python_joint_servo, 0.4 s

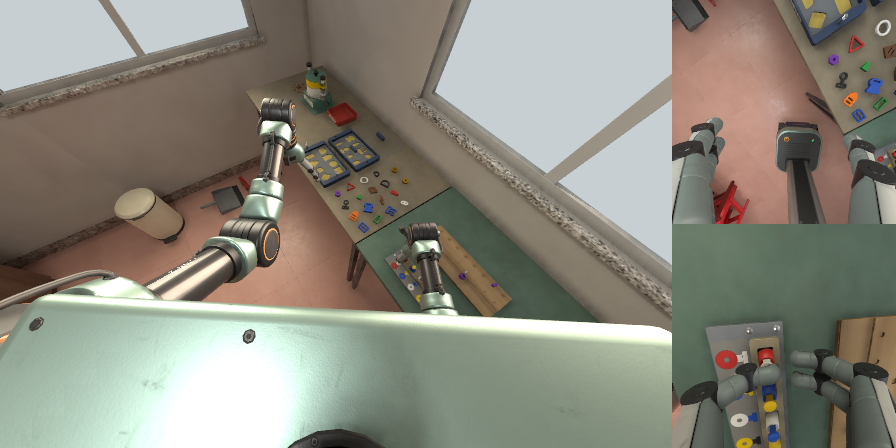R joints -1 -1 84 -9 -77 57, 427 -262 40, 11 -14 -98, 56 -81 17, 8, tips 0 -12 126, 12 14 130, -12 14 130. L joints 38 -9 70 -8 -108 93, 597 166 262, 0 0 -100, 0 -100 0, 126, tips 0 75 145, 12 -74 147, -12 -74 147. Torso joints 891. Base. Camera 116 5 853, 47 2 -88, 5 -100 0
right.servo_j([-0.025, -0.019, 1.475, -0.161, -1.345, 0.986])
right.gripper.move(0.008)
right.move_thumb(0.000, -0.012, 0.126)
right.move_index(0.012, 0.014, 0.130)
right.move_middle(-0.012, 0.014, 0.130)
left.servo_j([0.660, -0.159, 1.219, -0.132, -1.883, 1.628])
left.gripper.move(0.126)
left.move_thumb(0.000, 0.075, 0.145)
left.move_index(0.012, -0.074, 0.147)
left.move_middle(-0.012, -0.074, 0.147)
torso.move(0.891)
base.move(0.000, 0.000, 0.000)

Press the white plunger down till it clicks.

right.servo_j([-0.024, -0.017, 1.435, -0.167, -1.312, 0.992])
right.gripper.move(0.016)
right.move_thumb(0.000, -0.020, 0.134)
right.move_index(0.012, 0.014, 0.131)
right.move_middle(-0.012, 0.014, 0.131)
left.servo_j([0.668, -0.160, 1.205, -0.133, -1.879, 1.631])
torso.move(0.890)
